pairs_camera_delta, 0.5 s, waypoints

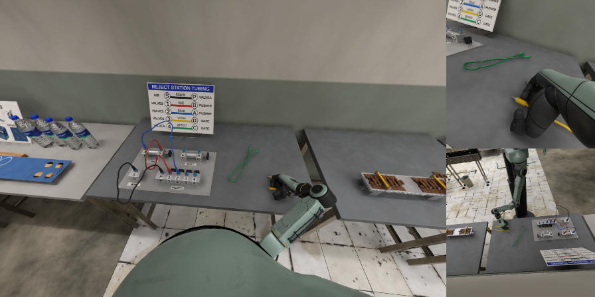R 263 225 792, -40 62 67, 0 -74 68, 14, tips 22 32 129, 23 78 131, 8 52 90, -14 48 79. Base. Head -15 48. Camera 737, 0 -67 -74

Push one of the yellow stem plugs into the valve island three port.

position x=+0 y=+1 z=+1 grip=-10 thumb thumb_x=+0 thumb_y=+6 thumb_z=+0 index index_x=+1 index_y=-9 index_z=+0 middle middle_x=+0 middle_y=+0 middle_z=-1 ring ring_x=+0 ring_y=+0 ring_z=+0 | base forward=+0 left=+0 turn_left=+0.0
